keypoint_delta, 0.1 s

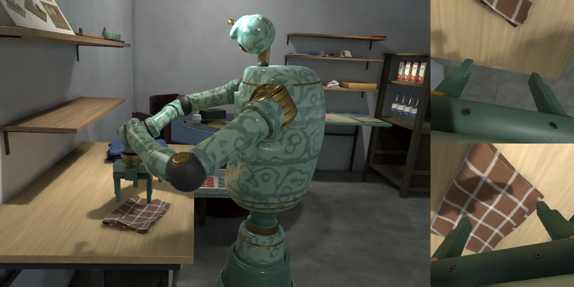R -238 489 1198, -1 100 -2, 78 2 63, 96. L -232 442 938, 0 100 0, 100 0 3, 83. Base. Camera 1397, 1 26 97, 100 -5 0

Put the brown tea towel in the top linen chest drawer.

R504493508496501516505498487 L495502512504500500495500500
